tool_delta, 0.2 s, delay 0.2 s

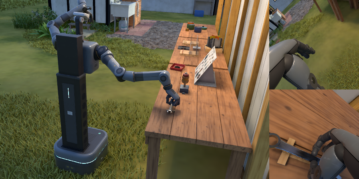R 298 849 1642, -16 99 6, 89 17 -43, 3, tips 17 31 108, 25 57 110, 6 45 63, -14 43 56. L -444 466 2687, 0 100 0, -31 0 -95, 96, tips 17 13 122, 29 -106 123, 6 -107 125, -18 -107 121. Base. Camera 1719, 2 41 91, 100 -4 0

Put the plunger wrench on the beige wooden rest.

R500501504500500500497t502510494i499493497m500500500r500500500 L500500500 B500500500
